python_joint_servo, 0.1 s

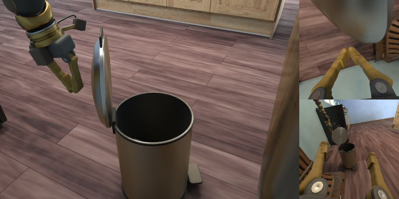R joints 86 30 32 82 49 -65 46, 433 -84 651, -3 100 -7, 91 0 -41, 100. L joints 151 75 -51 96 6 -18 97, 161 569 523, 13 -22 -97, 4 -97 23, 0. Torso joints 203. Camera -196 174 848, 70 39 -59, 47 -88 -2
right.servo_j([1.505, 0.532, 0.559, 1.427, 0.856, -1.127, 0.795])
right.gripper.move(0.100)
left.servo_j([2.638, 1.311, -0.894, 1.674, 0.108, -0.320, 1.692])
left.gripper.move(0.000)
torso.move(0.203)

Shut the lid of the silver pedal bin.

left.servo_j([2.587, 1.276, -0.816, 1.757, 0.088, -0.253, 1.752])
